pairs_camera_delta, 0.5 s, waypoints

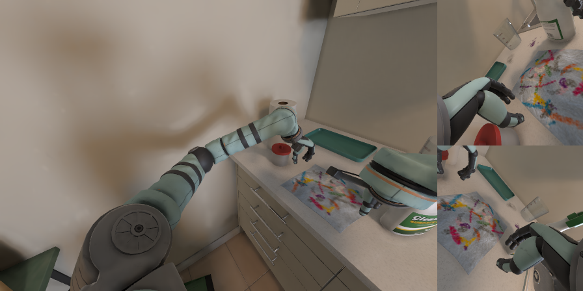R 365 152 357, 10 83 54, 85 -36 38, 30, tips 13 19 104, 18 61 105, 3 61 105. L 308 53 544, 11 83 55, -96 23 -16, 31, tips 13 -17 105, 18 -61 105, 3 -61 105. Base. Head 48 28. Camera 1372, -11 -83 -55

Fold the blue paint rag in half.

R: position x=+48 y=+7 z=+73 rotation rx=+2.5 ry=+13.3 rz=+8.7 grip=+3 thumb thumb_x=+0 thumb_y=-2 thumb_z=+0 index index_x=+0 index_y=+1 index_z=+0 middle middle_x=+0 middle_y=+0 middle_z=+0 | L: position x=+29 y=+33 z=+11 rotation rx=+0.7 ry=+4.4 rz=+3.1 grip=+1 thumb thumb_x=+0 thumb_y=+0 thumb_z=+0 index index_x=+0 index_y=+0 index_z=+0 middle middle_x=+0 middle_y=+0 middle_z=+0 | base forward=+0 left=+0 turn_left=+0.0 | head pan=-0.1 tilt=+0.0
